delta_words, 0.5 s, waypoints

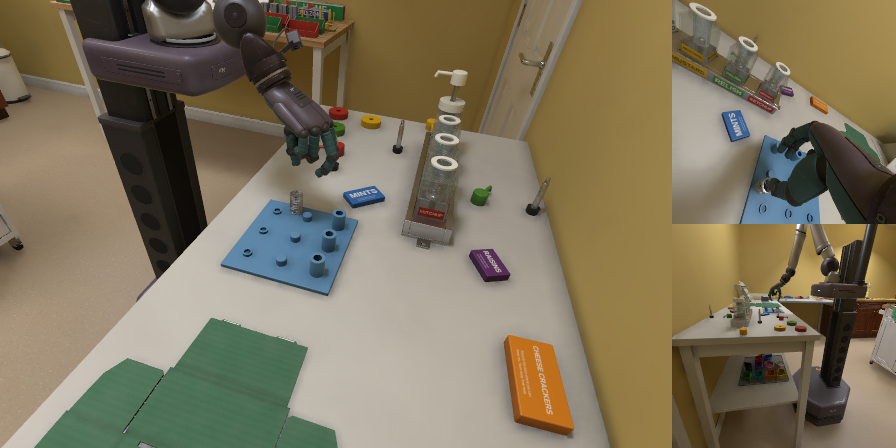R -25 320 559, 0 100 0, 88 0 -48, 37, tips 15 21 124, 24 73 125, 6 73 125, -10 41 66, -22 39 59. Base. Camera 1289, 4 63 78, 100 -7 0

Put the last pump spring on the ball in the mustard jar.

R left 23 down 30 near 7 tipaway 0 open 1t500500500i500500500m500500500r500500500l501500499 B500500500
